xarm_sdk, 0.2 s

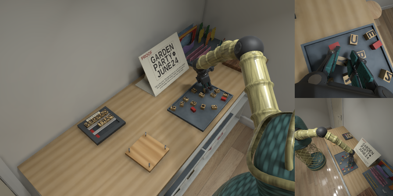R 684 -801 53, -21 -36 -91, -86 51 0, 31. Base. Camera 124 343 1149, 50 -50 -71, -70 -71 1
arm.set_servo_cartesian([683.9, -800.6, 52.7, 179.9, -24.8, -120.6])
arm.set_gripper_position(235)
base.move(0.0, 0.0, 0.0)

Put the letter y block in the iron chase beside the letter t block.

arm.set_servo_cartesian([684.4, -799.4, 76.1, 179.9, -24.8, -120.4])
arm.set_gripper_position(176)
